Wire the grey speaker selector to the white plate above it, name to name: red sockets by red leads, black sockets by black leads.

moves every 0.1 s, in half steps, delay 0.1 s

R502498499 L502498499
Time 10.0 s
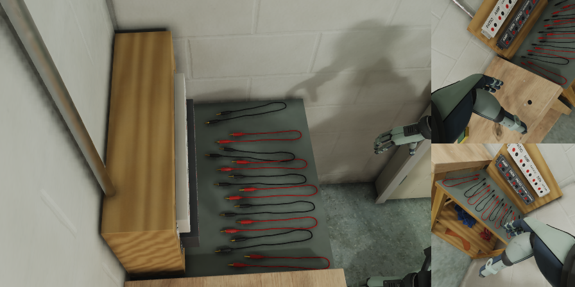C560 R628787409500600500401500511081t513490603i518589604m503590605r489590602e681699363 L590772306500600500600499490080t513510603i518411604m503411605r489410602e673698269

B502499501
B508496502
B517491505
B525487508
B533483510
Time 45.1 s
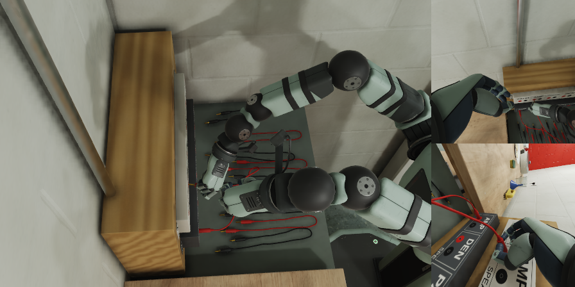C560 R488775375445583505491500400002t514528590i515548592m505538552r492536547e575701413 L508695339492580560590479539008t513471605i518450605m503450605r490449602e601682303

hold
hold
hold
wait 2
R501498498
hold
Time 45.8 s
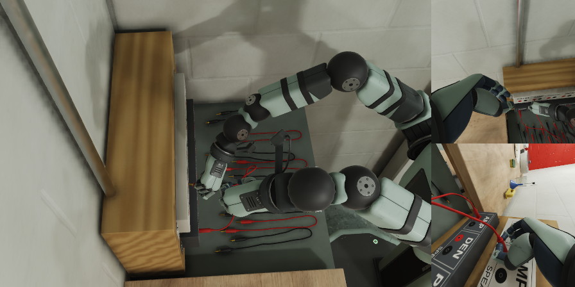C560 R487775375445583505491500400002t515528590i515548592m505538552r492536547e574701413 L508695339492580560590479539008t513471605i518450605m503450605r490449602e601682303

hold
R499492504
R496486509
R491488506t500506497i502493496
R486494504t500508497i502491496
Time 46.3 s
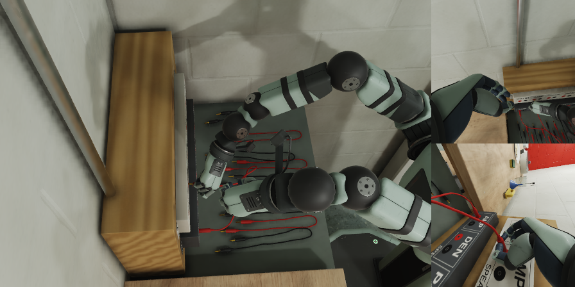C560 R487774376445583505492500400002t515528590i515548592m505538552r492536547e574701413 L508695339492580560590479539008t513471605i518450605m503450605r490449602e601682303

R488498501t500509496i502490494
R490498501t500510496i501489494
Rt501512494i501488492
R500498500t501510496i501490494
Rt501503499i501496498
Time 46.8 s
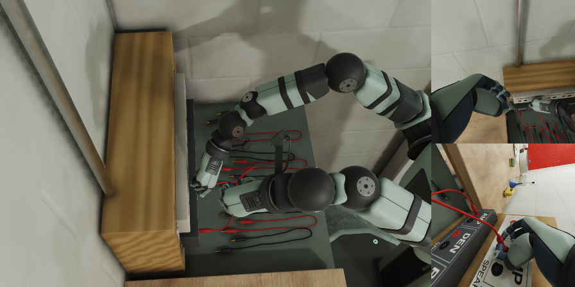C560 R485773376445583505491500400002t514528590i516548592m505538552r492536547e573703413 L508695339492580560590479539008t513471605i518450605m503450605r490449602e601682303

R501498502t501500500i501500500
Rt500499500
Rt500499500i501501500
Rt500498500i501501500
Rt500496500i501503500
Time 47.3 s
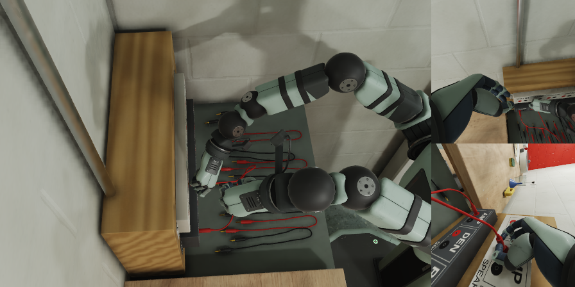C560 R485773377445583505491500400004t515527590i517549592m505538552r492536547e573703413 L508695339492580560590479539008t513471605i518450605m503450605r490449602e601682303

Rt499495500i499508499m500499503r500499502
Ri498507499m500499506r500498505
Rt500499500i498504499m500499507r500498505
Rt500501500i498500500m500500505r500499505
Rm500500504r500500504
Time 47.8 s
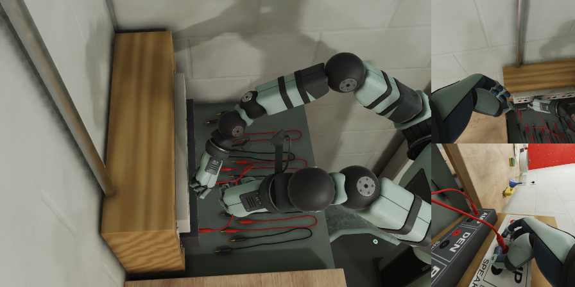C560 R484773377445583505491500400012t514522590i516556591m505536557r492534551e573703413 L508695339492580560590479539008t513471605i518450605m503450605r490449602e601682303

R506498498m500500503
R512498499
R519498501t501501500i500498500
R523498502
R525498502t501506499i501494498m500500499r500500499
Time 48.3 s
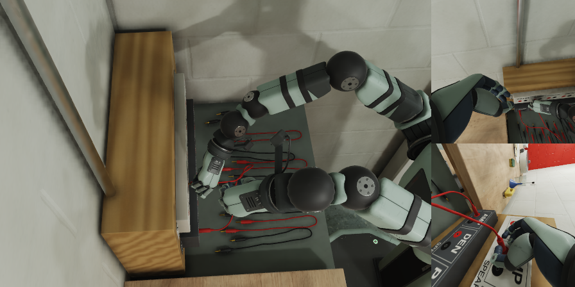C560 R486773377445583505491500400010t514523590i515555592m505536562r492534555e574701413 L508695339492580560590479539008t513471605i518450605m503450605r490449602e601682303

R518500499t500501500i500499500m500500501r500500501
Rt500504498i501496498m500500499r500500499
Rt500499501i500502501m500500501r500500501
R502498499
Rt500499501i500500501
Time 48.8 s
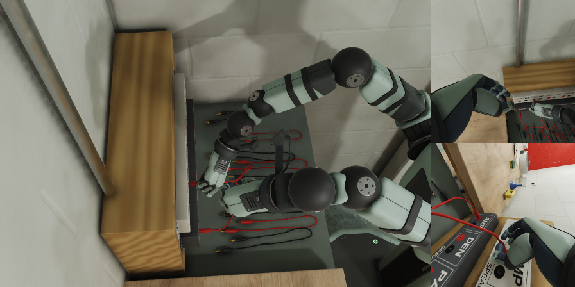C560 R490773377445583505491500400004t515527589i516551590m505536561r492534555e576699414 L508695339492580560590479539008t513471605i518450605m503450605r490449602e601682303

R502500499t500503500i500496500
R502502499t500505500i500495500
Ri500495500
Rt500503500i501495500
Rt500503500i501495500
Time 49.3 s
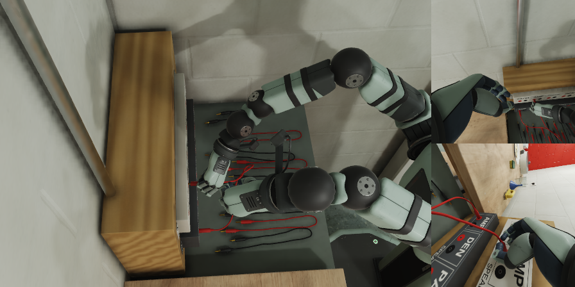C560 R489774377445583505491500400000t515530590i515548592m505536562r492534556e576699414 L508695339492580560590479539008t513471605i518450605m503450605r490449602e601682303

Rt500498500i500499500
Rt501509495i502491494m500500499r500500499
Rt502518488i503483487m500500497r500500497
Rt504524483i506478482
Rt504520486i505481484m500500497
